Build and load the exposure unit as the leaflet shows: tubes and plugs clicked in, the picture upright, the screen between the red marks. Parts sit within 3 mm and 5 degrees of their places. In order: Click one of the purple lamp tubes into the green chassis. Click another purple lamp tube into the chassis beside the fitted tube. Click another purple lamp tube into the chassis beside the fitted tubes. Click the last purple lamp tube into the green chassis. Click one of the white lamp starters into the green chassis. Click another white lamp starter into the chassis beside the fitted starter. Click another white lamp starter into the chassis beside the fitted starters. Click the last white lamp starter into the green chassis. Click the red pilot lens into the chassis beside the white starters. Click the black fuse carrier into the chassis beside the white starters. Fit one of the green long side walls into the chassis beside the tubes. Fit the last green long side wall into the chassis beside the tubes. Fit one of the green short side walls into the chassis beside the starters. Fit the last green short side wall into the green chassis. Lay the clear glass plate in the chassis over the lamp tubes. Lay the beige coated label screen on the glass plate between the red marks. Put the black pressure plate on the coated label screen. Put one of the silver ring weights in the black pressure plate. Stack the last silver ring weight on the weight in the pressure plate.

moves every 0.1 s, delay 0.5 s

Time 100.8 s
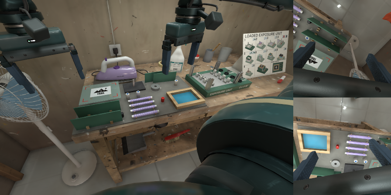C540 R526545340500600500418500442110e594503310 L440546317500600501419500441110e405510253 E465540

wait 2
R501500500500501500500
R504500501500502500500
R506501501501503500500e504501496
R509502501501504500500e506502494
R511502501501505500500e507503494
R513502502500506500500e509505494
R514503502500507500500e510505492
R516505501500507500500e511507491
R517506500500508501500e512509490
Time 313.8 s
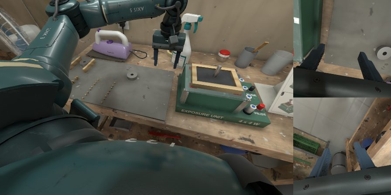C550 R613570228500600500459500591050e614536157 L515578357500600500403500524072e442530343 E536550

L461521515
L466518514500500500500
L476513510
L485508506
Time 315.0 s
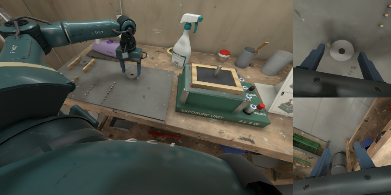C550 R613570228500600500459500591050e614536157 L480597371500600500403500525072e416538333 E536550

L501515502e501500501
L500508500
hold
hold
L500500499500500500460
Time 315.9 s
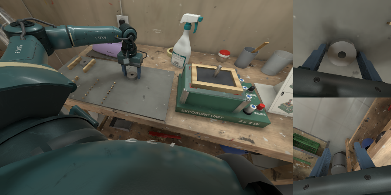C550 R613570228500600500459500591050e614536157 L481604373500600500403500526068e417539334 E536550

L500500500500500500490
L500500500500500500490
hold
hold
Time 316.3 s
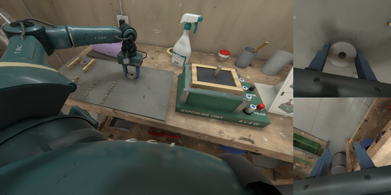C550 R613570228500600500459500591050e614536157 L481604373500600500403500526054e417539334 E536550

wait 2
L501488500
L504475499
L512461496
L521455492
L532458487500499500500
L541467483
L546475480e531488513
L548478480e537486513
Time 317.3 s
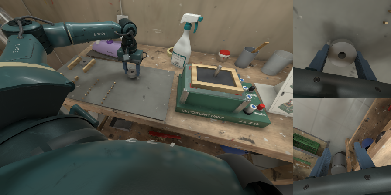C550 R613570228500600500459500591050e614536157 L483595372500600500403500526054e418537334 E536550

L549480480500499499500
L549480480
L549480480
L549480480
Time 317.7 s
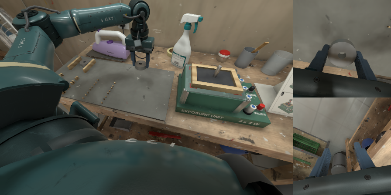C550 R613570228500600500459500591050e614536157 L498581366500600500403500525054e428533339 E536550

L549480479500499500500
L549480479
L549480480
L548480480
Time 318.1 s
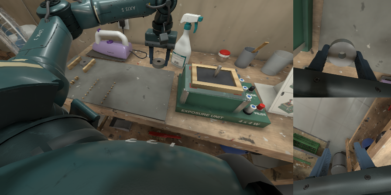C550 R613570228500600500459500591050e614536157 L516574358500600500403500524054e440529342 E536550

L548480480500499499500
L548480480e547485484
L545483481e544487482
L539488484e539491482
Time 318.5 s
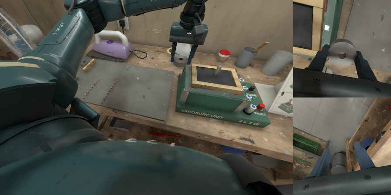C550 R613570228500600500459500591050e614536157 L539565349500600500403500524054e465523343 E536550

L526498489e525498488
L513507495e512503495
L504509498e503505500
L501505500e500502500
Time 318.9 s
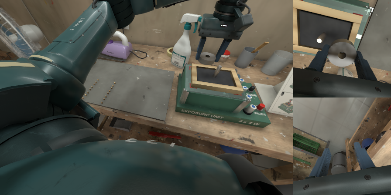C550 R613570228500600500459500591050e614536157 L559557340500600500403501523054e485518337 E536550

hold
hold
hold
hold
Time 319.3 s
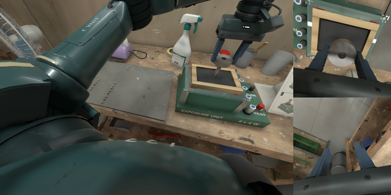C550 R613570228500600500459500591050e614536157 L566559337501600500403501523054e491518334 E536550

L499503499500499500500
L499507499
L499510499
L500511500501500501500
L500515500
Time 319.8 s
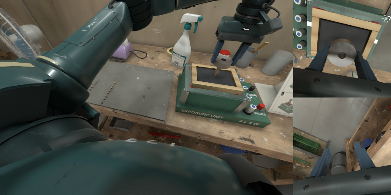C550 R613570228500600500459500591050e614536157 L566559337501600500403501523054e492519334 E536550

L500518500500500500500
L500519500
L500517500
L500513499
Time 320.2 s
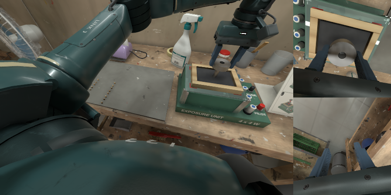C550 R613570228500600500459500591050e614536157 L566562337501600500402501522054e491520334 E536550

L500508500
L500504500
hold
hold
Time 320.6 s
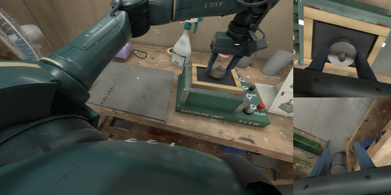C550 R613570228500600500459500591050e614536157 L566571337500600500402500522054e491524335 E536550

L500501500500500500511
L500500500
hold
L500497499
L500488500
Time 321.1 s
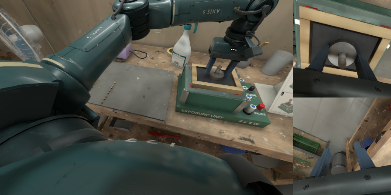C550 R613570228500600500459500591050e614536157 L566573337500600500402500522054e491525336 E536550

L499475500
L496462502
L489456504500498500507
L474469511500495500500
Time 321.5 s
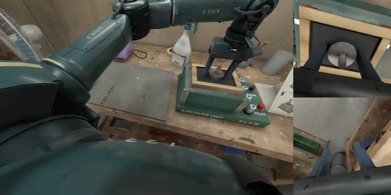C550 R613570228500600500459500591050e614536157 L566573337500600500402500522065e491525336 E536550

L458489517500492500500
L450505521499491500500
L449510521499491500500
L449513520500491501500
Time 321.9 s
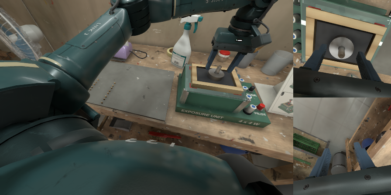C550 R613570228500600500459500591050e614536157 L565564337500600500402500522065e491521335 E536550

L449513520500490501500
L449513521500490500500e450507504
L449512521500491500500
L449512520500491501500
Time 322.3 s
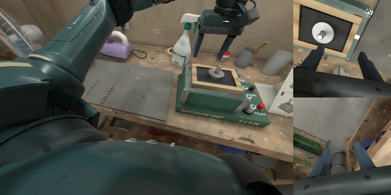C550 R613570228500600500459500591050e614536157 L548557344501600500401501511072e471519341 E536550

L450512520500491501500
L450512521500491500500
L449512521499491500500
L449512520499491500500
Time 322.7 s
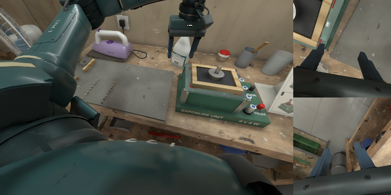C550 R613570228500600500459500591050e614536157 L527563353501600501400501497072e450523343 E536550

L450512520500490501500
L450513520500491501500
L449513521500491501500
L449512521500491500500
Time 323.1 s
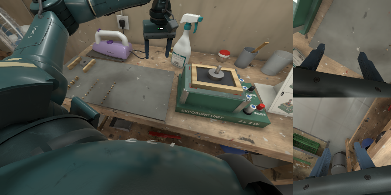C550 R613570228500600500459500591050e614536157 L506568362501600501401501484072e432528340 E536550

L449512521500490500500
L450512520500491500500
L450512520500491500500
L449512520501491501500
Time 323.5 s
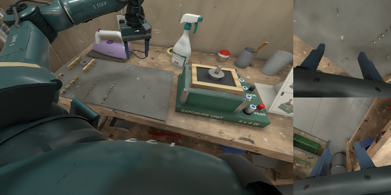C550 R613570228500600500459500591050e614536157 L484573370500600500404500471072e418532334 E536550

L449512521501490501500
L449512521500490500500
L450512521500491500500
L449512521500491500500
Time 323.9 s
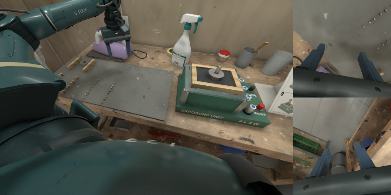C550 R613570228500600500459500591050e614536157 L466578378501600500409500460072e410534329 E536550

L450512520500491501500
L449512520500491501500
Re500500501 L450513520501491501500e504498504
L455513519501491500500
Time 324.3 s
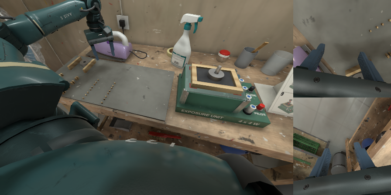C550 R613570228500600500459500591050e614536157 L442583387501600500416500446072e403536323 E536550

L463512516501493500500
L477514510500496501500
L491514504
L499511501
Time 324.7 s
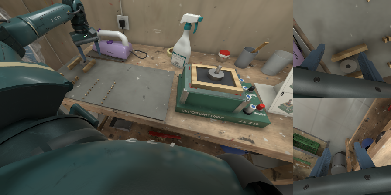C550 R613570228500600500459500591050e614536157 L421588396500600499424500436072e403537323 E536550

L500506500
L500503500
hold
hold
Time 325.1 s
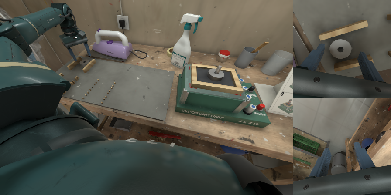C550 R613570228500600500459500591050e614536157 L408594401500600500429500429072e406537326 E536550

hold
L498508504500499500496
L497516507
L498519505
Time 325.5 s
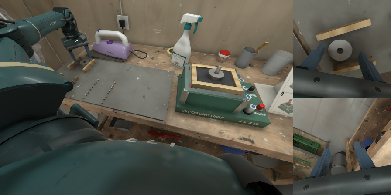C550 R613570228500600500459500591050e614536157 L408597401500600500429500429072e406538326 E536550

L499516502
L499509500501500499500
hold
L500500500
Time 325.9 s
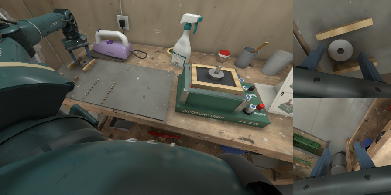C550 R613570228500600500459500591050e614536157 L407600403500600500430500429068e408538328 E536550

L501500500500500500460
L501500500500500500460
L500500500500500500460
L500500500500500500490
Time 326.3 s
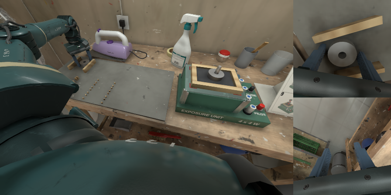C550 R613570228500600500459500591050e614536157 L407604403500600500430501429068e409540328 E536550

L500500500500500500490
L500500500500500500490
hold
hold
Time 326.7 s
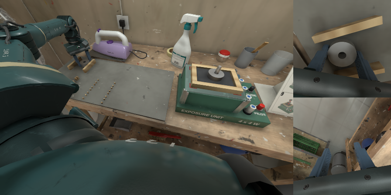C550 R613570228500600500459500591050e614536157 L407604403501600500430501429056e409540328 E536550

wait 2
L500488500
L501475500
L507461497
L516455494
L530464488
L543477483
L549486479
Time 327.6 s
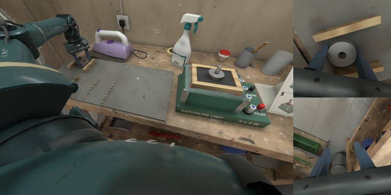C550 R613570228500600500459500591050e614536156 L407600403500600500430501429056e408538327 E536550

L551488478
L551489478
L552489479499499499500
L552489479
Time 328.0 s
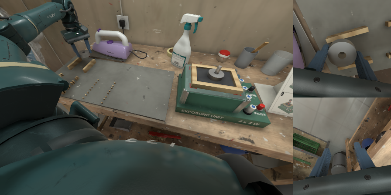C550 R613570228500600500459500591050e614536157 L418586398500600501430501429056e404536324 E536550

L552489479e510494508
L552489479500500500500e513492510
L552489479
L551489479
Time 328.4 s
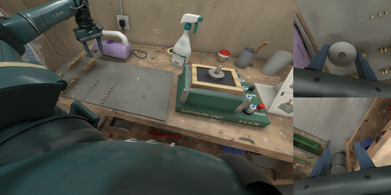C550 R613570228500600500459500591050e614536157 L436582391500600501430501429056e403536323 E536550

L551488479
L550488479
L550488479500499500500
L551489479
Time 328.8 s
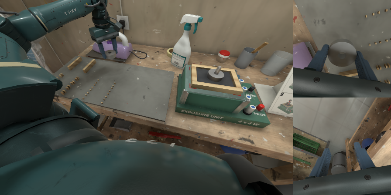C550 R613570228500600500459500591050e614536157 L460577381500600501431500428056e408533327 E536550

L551489479e532490515
L550489479e535488514
L550488479e536487512
L551488479
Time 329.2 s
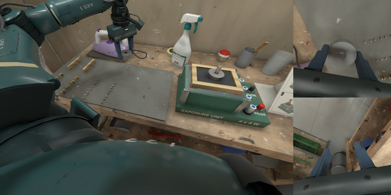C550 R613570228500600500459500591050e614536157 L481572372500600500431500428056e418531334 E536550

L551488480
L551488479
L550488479500499499500
L550488479
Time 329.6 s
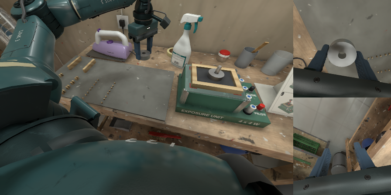C550 R613570228500600500459500591050e614536157 L500569364500600500431500427056e428528338 E536550

L550488479
L551489479
L550489479
L550489479
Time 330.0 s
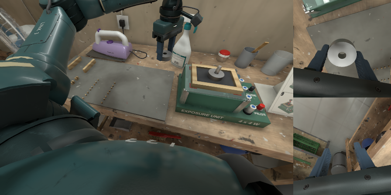C550 R613570228500600500459500591050e614536157 L521564356500600500431500427056e446523342 E536550

L550488480
L546491481
L539495484
L523503490
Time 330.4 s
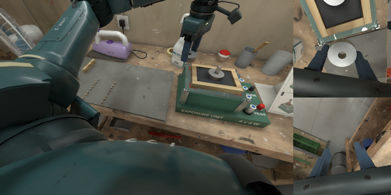C550 R613570228500600500459500591050e614536157 L544559346500600500432500427056e470519341 E536550

L509509497e506501497
L501510501
L499506501
hold
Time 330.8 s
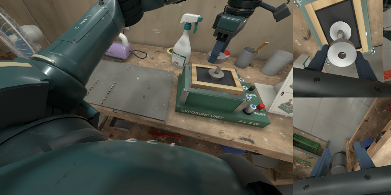C550 R613570228500600500459500591050e614536157 L563556338500600500432500427056e490517334 E536550

hold
hold
hold
L500502499
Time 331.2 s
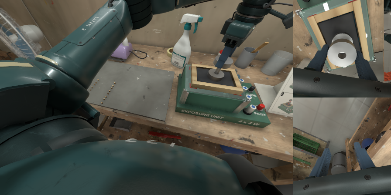C550 R613570228500600500459500591050e614536157 L566560337501600500432500427056e491518333 E536550

L500506499
L500510500
L500511501
L500513500
L500515499
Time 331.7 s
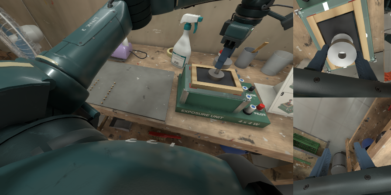C550 R613570228500600500459500591050e614536157 L566560337501600500432500427056e491518334 E536550

L500513499
L500508500
hold
hold
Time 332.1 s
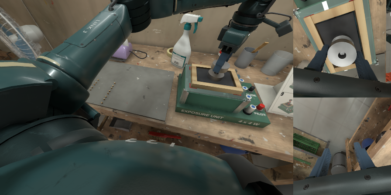C550 R613570228500600500459500591050e614536157 L566565337501600500432500427056e491520334 E536550

hold
L500501500501500501512
L500500500
L500500500500500500500
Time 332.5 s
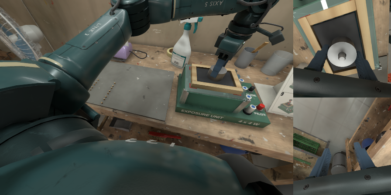C550 R613570228500600500459500591050e614536157 L566569337501600500432500427056e491522335 E536550

L500497500
L500488500
L499475500
L496461500
L488455500
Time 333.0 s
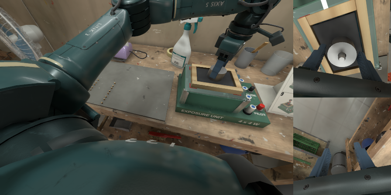C550 R613570228500600500459500591050e614536157 L566569337500600501432500427068e491522335 E536550

L472464500
L455479501
L445489501e448494516
L443494501e443490511
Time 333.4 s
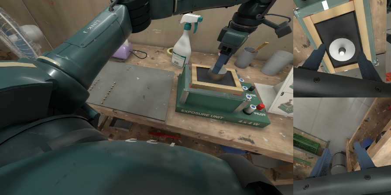C550 R613570228500600500459500591050e614536157 L565560337500600500432500427068e491518334 E536550

L444496500e444492507
L444496500e446499505
L448497500e451503502
L455498500
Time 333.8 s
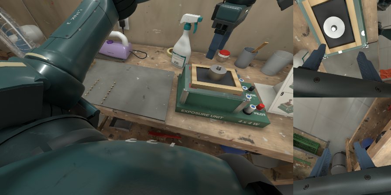C550 R613570228500600500459500591050e614536157 L552549337501600501432501427068e482514336 E536550

L468498500
L480498500
L490499500
hold
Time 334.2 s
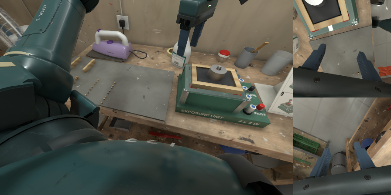C550 R613570228500600500459500591050e614536157 L527547337501600501432501427068e454511340 E536550

hold
hold
L500501500
hold
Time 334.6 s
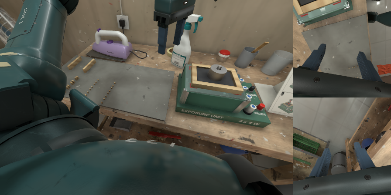C550 R613570228500600500459500591050e614536157 L517546337501600501432501427068e445513340 E536550

hold
hold
hold
hold
hold
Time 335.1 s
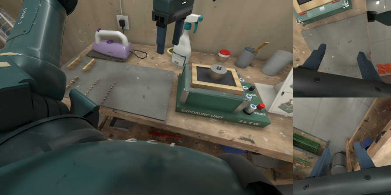C550 R613570228500600500459500591050e614536157 L517546337500600501432501427068e445513340 E536550

hold
hold
hold
hold
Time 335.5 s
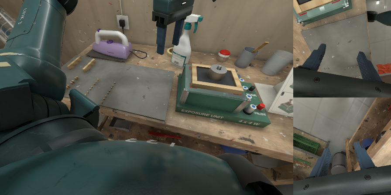C550 R613570228500600500459500591050e614536157 L517546337500600501432501427068e445513340 E536550

hold
hold
hold
hold
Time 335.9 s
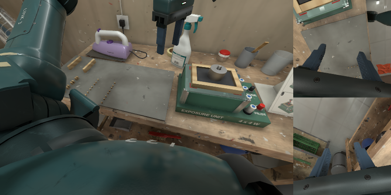C550 R613570228500600500459500591050e614536157 L517546337500600501432501427068e445513340 E536550

done
